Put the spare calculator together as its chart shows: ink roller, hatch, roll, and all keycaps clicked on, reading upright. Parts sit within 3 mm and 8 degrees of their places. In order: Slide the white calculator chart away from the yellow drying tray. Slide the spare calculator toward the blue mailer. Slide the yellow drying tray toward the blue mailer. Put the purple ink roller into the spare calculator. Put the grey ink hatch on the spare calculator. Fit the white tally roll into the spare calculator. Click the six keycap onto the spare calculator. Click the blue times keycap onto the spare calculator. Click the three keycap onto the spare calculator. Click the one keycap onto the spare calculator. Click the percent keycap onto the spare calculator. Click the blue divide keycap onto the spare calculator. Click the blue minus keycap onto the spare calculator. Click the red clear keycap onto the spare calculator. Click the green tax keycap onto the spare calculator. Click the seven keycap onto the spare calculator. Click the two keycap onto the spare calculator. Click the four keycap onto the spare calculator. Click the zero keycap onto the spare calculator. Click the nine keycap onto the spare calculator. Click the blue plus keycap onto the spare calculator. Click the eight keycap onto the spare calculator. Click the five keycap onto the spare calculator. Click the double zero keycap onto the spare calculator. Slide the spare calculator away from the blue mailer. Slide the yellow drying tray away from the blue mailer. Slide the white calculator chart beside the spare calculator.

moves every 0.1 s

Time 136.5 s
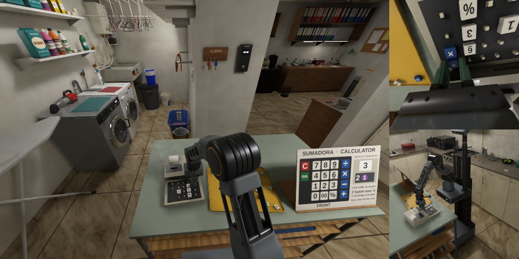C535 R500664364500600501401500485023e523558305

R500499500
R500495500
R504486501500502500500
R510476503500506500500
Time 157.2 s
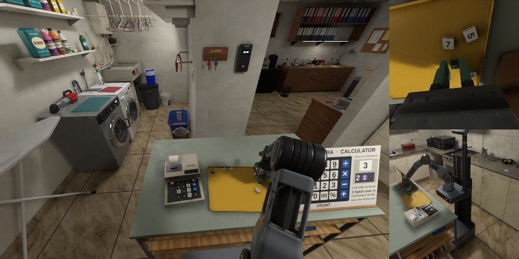C535 R595668367500600500600500502023e566565310

R500507498500499500500
R500508499
R500507500
R500505500
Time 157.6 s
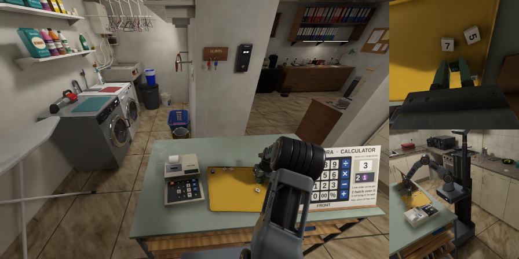C535 R595672367500600500600500503023e566566311

hold
hold
hold
R500499500500500500477
hold
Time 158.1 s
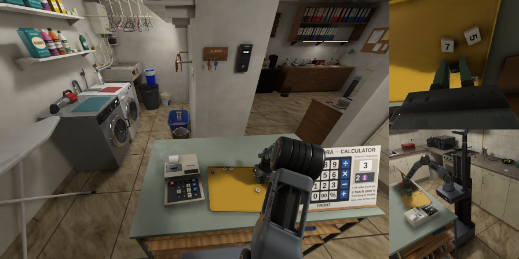C535 R595672367500600500600500503023e566566311

R500500500
hold
hold
hold
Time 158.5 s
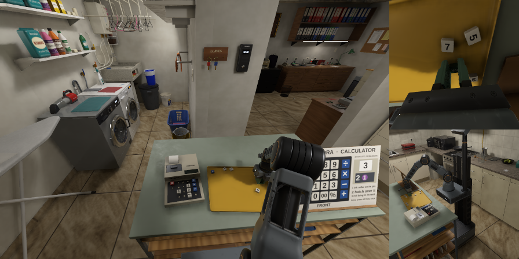C535 R595672367500600500600500503018e566566311

R500498500
R500493500
R493487499500494500500
R480481497500484500500
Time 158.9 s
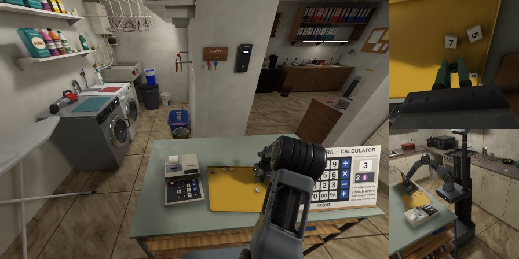C535 R592668367500600500600500509018e565564310

R462479495500472500500
R445481493500459500500
R436486491500451500500
R433490491500449501500
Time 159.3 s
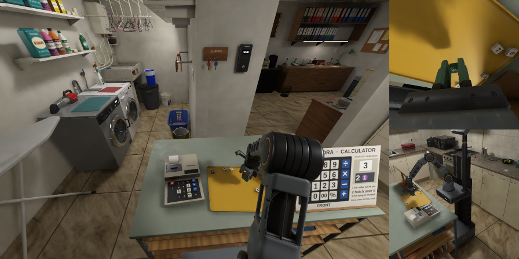C535 R569661363501600501576499565018e554556303

R432492491499448501500
R432494491499448501500
R432495490500448501500
R432497490500448501500
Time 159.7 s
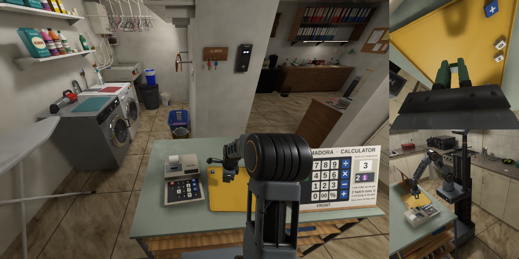C535 R540658359501600501509499600018e541551298

R432498491500448501500
R432498491500448501500
R432499491499448501500
R432500491499448501500
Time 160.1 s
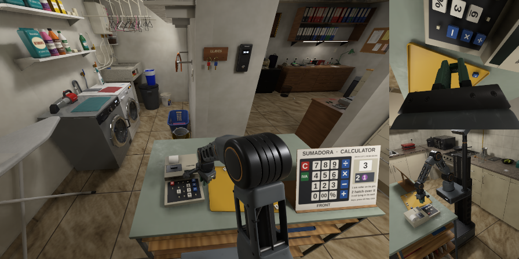C535 R511658356501600500437500577018e531551296

R432501491500448501500
R432502491500448501500
R436504491500451501500
R442506493499456501500
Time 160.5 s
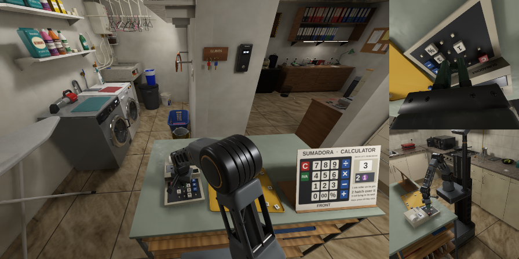C535 R483659351500600500401500514018e519554296

R455507494499466501500
R470508497500478501500
R485506498500488501500
R495503499500495500500
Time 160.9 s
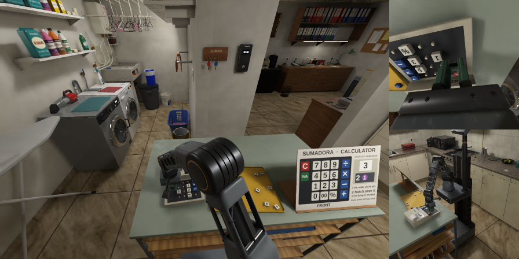C535 R472661350500600500401500485018e512558298

hold
hold
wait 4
R499502500
R499505500
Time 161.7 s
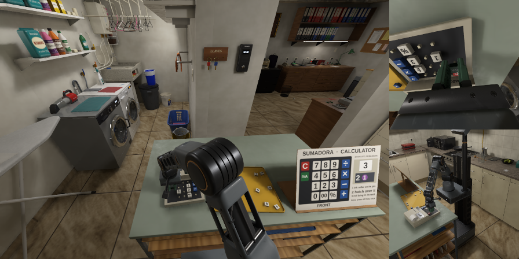C535 R472662350500600500401500485018e511558298

R500508500
R501509500
R500509500
R500509500
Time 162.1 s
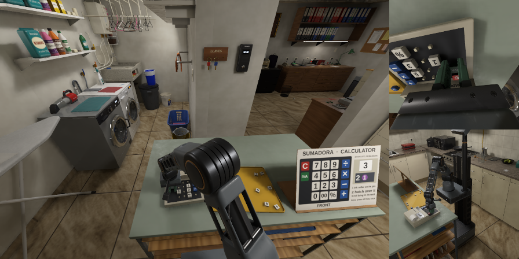C535 R472665350500600500401500485018e510559300

hold
R500507499
hold
hold
R500503500
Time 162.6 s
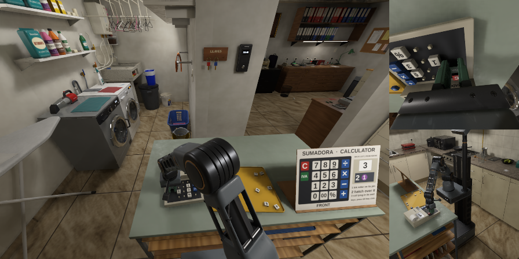C535 R472665350500600501401500485018e510559300

R500499500
R500498500
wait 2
R500498500500500500510
R500498500500500500505
hold
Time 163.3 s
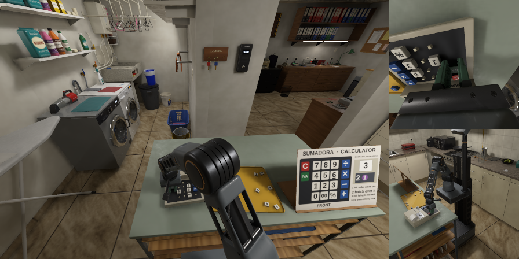C535 R472665350500600500401500485018e510559300

hold
R500500500
hold
R500498500
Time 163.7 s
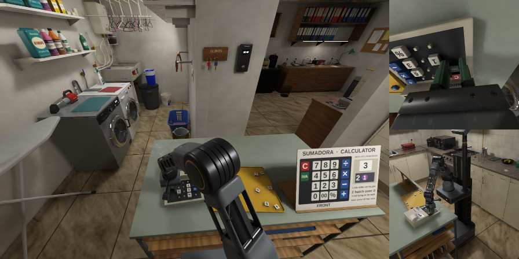C535 R472664350500600500401500485023e510559300

R500494500
R509491502500504500500
R524491505500511500500
R541493509500519500500
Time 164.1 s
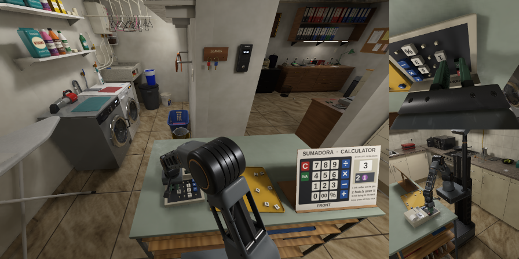C535 R477661351500600500400500492023e514557299

R556495513500525500500
R564497515500529500500
R567499515500530500500
R567501515500530500500
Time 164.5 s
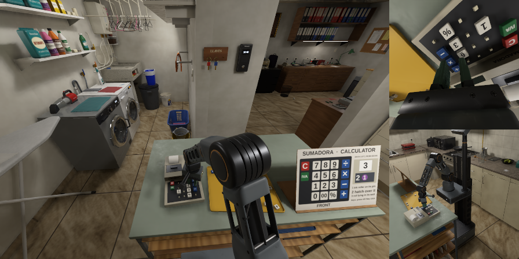C535 R502660357499600500405499532023e525553299

R567502516500530499500
R568502516500531499500
R568503515500531499500
R568503515500530499500
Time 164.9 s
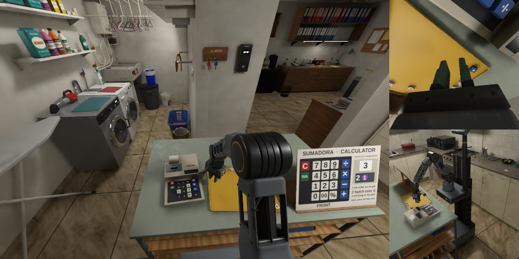C535 R528660363499600500425499567023e537554302

R567504516500530499500
R567505516500530499500
R567506516500530499500
R568507516500530499500
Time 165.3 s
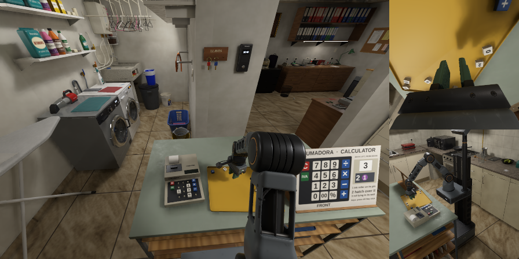C535 R560662371500600500467500594023e549558307

R568508516500530499500
R563508515500529500500
R555509513500525500500
R541509509500519499500
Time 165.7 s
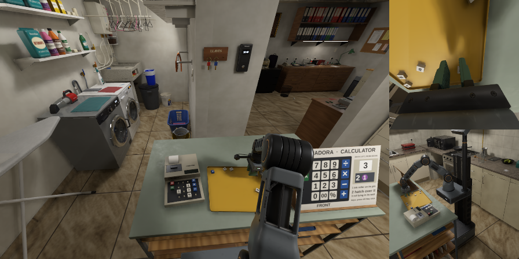C535 R586666377499600500508500600023e562566313

R526509506500512499500
R513507504500506499500
hold
hold
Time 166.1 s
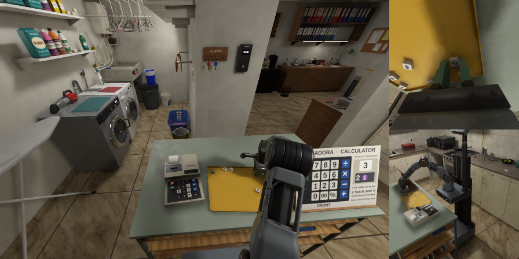C535 R594668378500600500520500598023e565570315

R500500500
hold
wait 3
R500504500500501500500
R500507500
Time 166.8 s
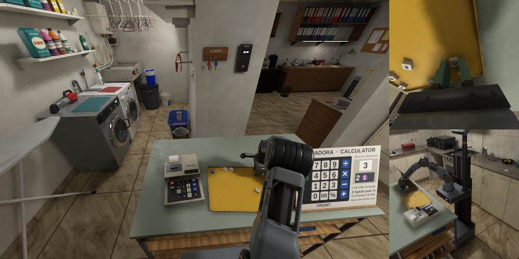C535 R594669378500600500520500598023e565571316

R501508500500501500500
R501507500
R500504500
hold
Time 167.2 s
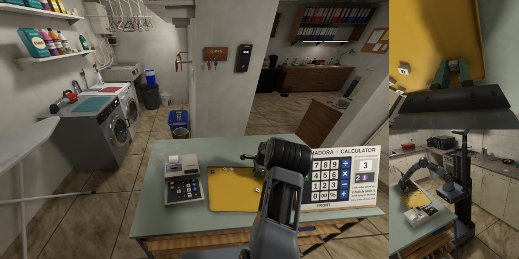C535 R594672378500600500521500598023e566572317

hold
hold
R500500500500500500477
hold
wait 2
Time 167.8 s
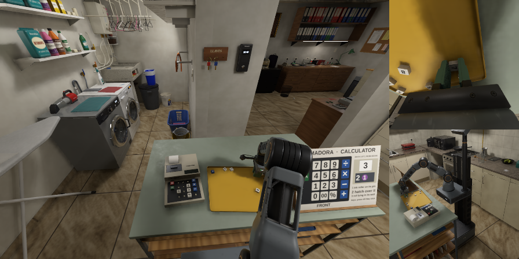C535 R594672378500600500521500598018e566572317

hold
hold
R500498500
R500494500
R495487499
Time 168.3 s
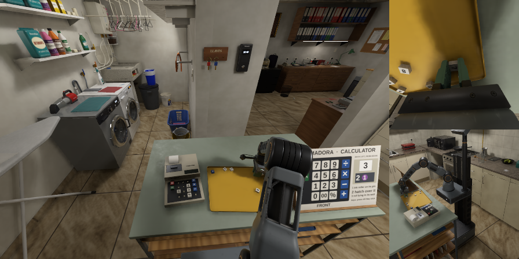C535 R594671378500600500521500598018e566571316

R485478497500499500500
R468475495500497500500
R451477492500495500500
R440482490500494500500
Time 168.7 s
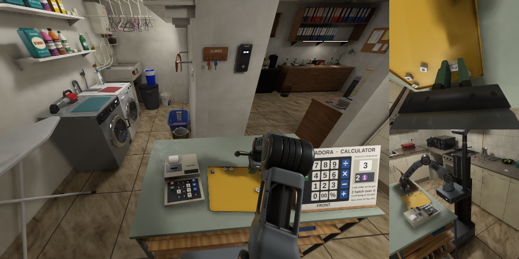C535 R581661376500600501517499599018e558563311

R436486489500494501500
R435489489499495501500
R435492490499495500500
R434494489500494500500
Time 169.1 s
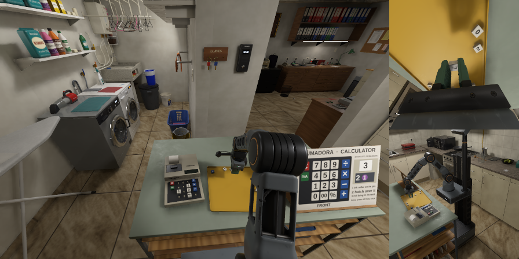C535 R554656372501600500509500600018e545556305

R434496489500494501500
R434497489500494501500
R434499489499494501500
R433500489500494500500
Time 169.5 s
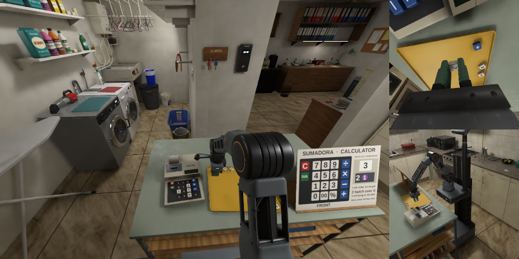C535 R525655367500600500500500600018e535553301

R433501490500494500500
R434503490500494501500
R434505490500494501500
R439508490500494501500
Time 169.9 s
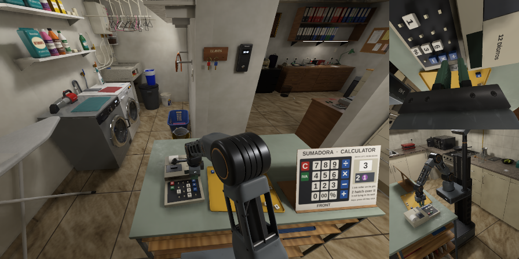C535 R497656362500600501491500600018e523555301

R447510492500495500500
R461511494500497500500
R477511496500498501500
R489508498
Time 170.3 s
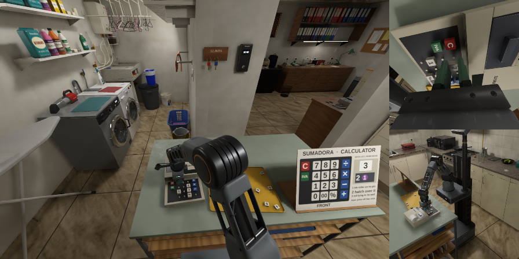C535 R480660359500600501485500599018e515559302

R496504500
hold
hold
hold
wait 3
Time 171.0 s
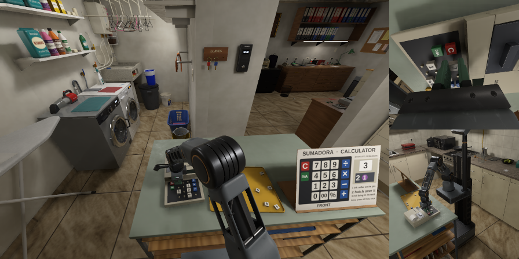C535 R479661359500600501485499599018e514559303

R500503500
R500506501499500500500
R500508501
R500509500
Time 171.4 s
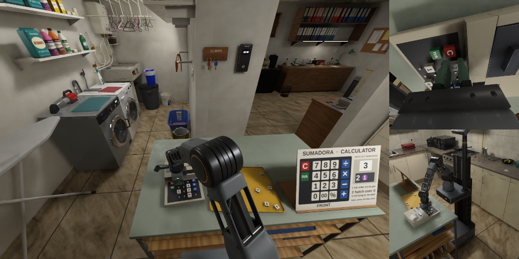C535 R479663359500600500485500599018e513561304

R500509499
R500511500
hold
hold
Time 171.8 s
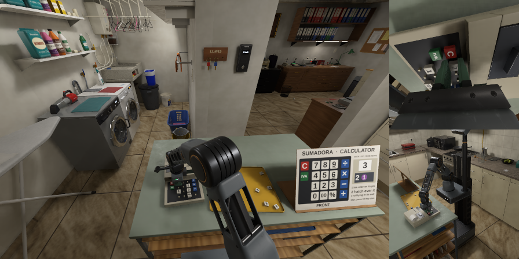C535 R479665360500600500485500599018e513561305

R500503500
R500499500
R500498500
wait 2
R500498500500500500510
R500498500500500500505
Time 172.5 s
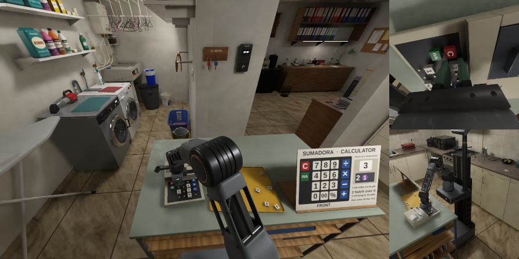C535 R479665359500600500485500599018e513561304

hold
hold
R500498500
R500495500
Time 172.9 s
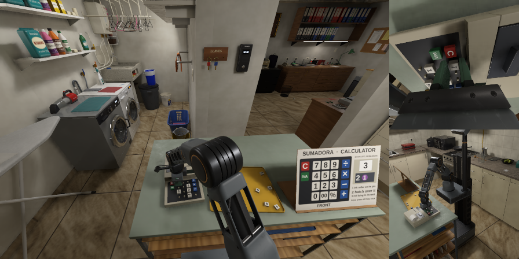C535 R479664359500600500485500599023e513561304

R504486502500502501500
R512475504500506502500
R527470510500512504500
R544473517500520506500
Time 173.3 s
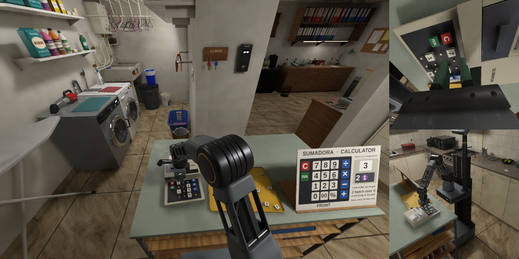C535 R485655362496600500494500600023e519556301

R556480522500527508500
R561488524501529509500
R563494524503530508500
R563499525504530508500
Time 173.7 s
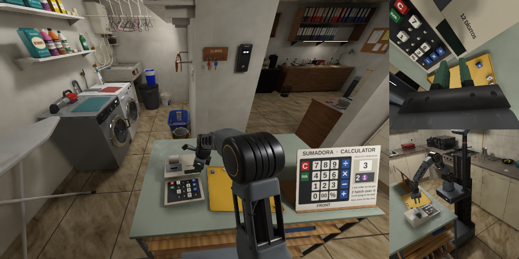C535 R510649371485599506535500594023e532553300

R563504526504530508500
R564509526505530507500
R563514525506529506500
R562519525507528505500
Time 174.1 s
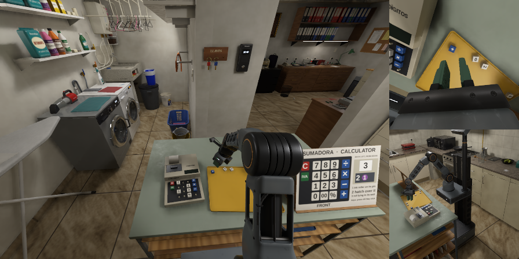C535 R537652382479595521572501569023e543555304

R555525523506526504500
R544530518505521503500
R530528512504514501500
R515523506503507500500
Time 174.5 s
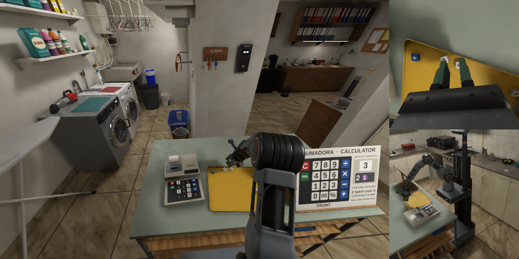C535 R557663390483592534590501544023e551561311

R504515502
hold
hold
R500500500
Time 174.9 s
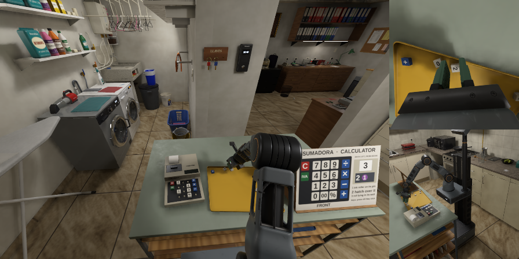C535 R558667391483592536591500542023e552563313

hold
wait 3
R499504500
R499508500
R499509501
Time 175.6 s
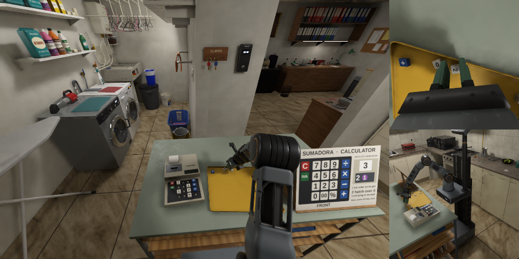C535 R558668391484592535591500542023e553564314

R500507501
R500504500
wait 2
R500500500500500500477
hold
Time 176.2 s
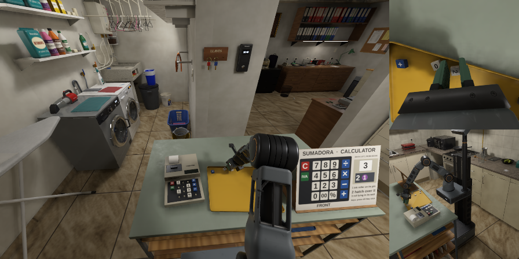C535 R558670391483592536591500542023e553565315

hold
hold
hold
hold
hold
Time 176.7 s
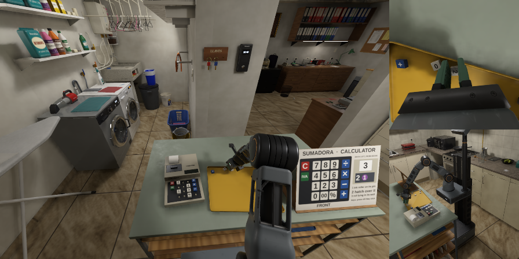C535 R558670391483592536591500542018e553565315

R500496500
R498490499500499500500
R491483494500495500500
R481479489500490500500
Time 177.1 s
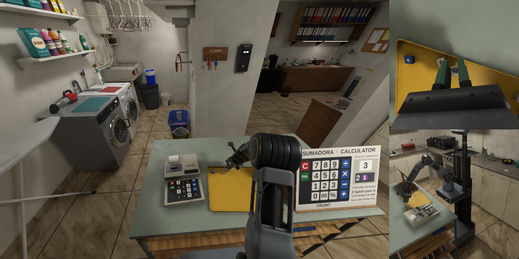C535 R556666390482592535589500545018e552562312

R466479481500483500500
R452482473500477500500
R446486469500474500500
R444490467499472501500
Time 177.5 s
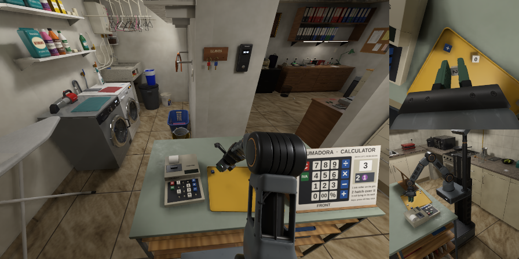C535 R535658378472592527568499573018e545555304

R444493467499472501500
R444495467500472501500
R444497466500471500500
R444498466499471500500
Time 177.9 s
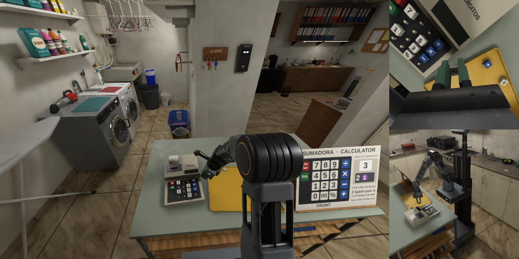C535 R511656363464592513532499595018e537551298

R444500466499472501500
R446502468499473501500
R453505472500476501500
R462506477500480501500
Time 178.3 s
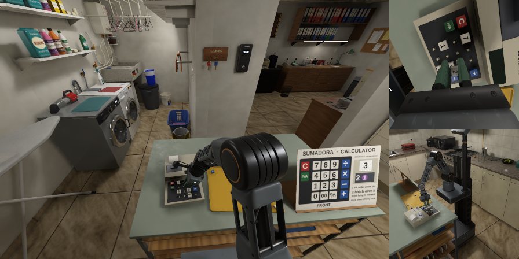C535 R490658350461592499495499600018e529551296

R475507484499487501500
R486507491499493500500
R494505497500497500500
hold
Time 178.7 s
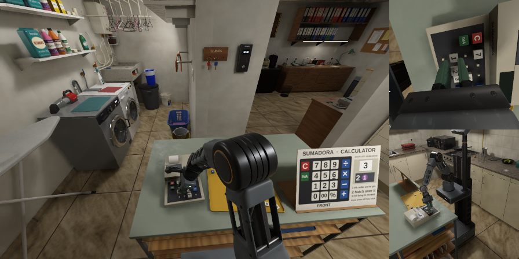C535 R484660347462592494485500599018e525552297

hold
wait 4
R500503500
R499506500
R499508500500500501500
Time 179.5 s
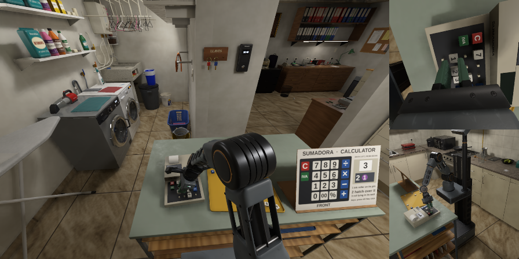C535 R484661347461592494485500599018e525553297

R500508500
R500509500
R498510500
R498508500
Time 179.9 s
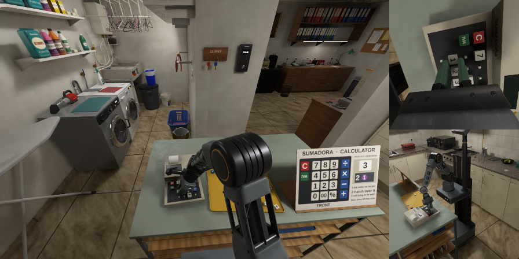C535 R484663347461592494485500599018e524554300

hold
hold
R499503500
R500499500
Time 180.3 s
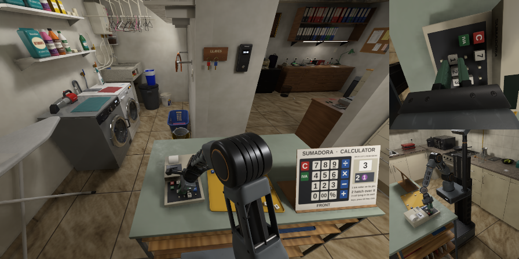C535 R484663347461592494485500599018e524554299

hold
hold
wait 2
R500498500500500500510
R500498500500500500505
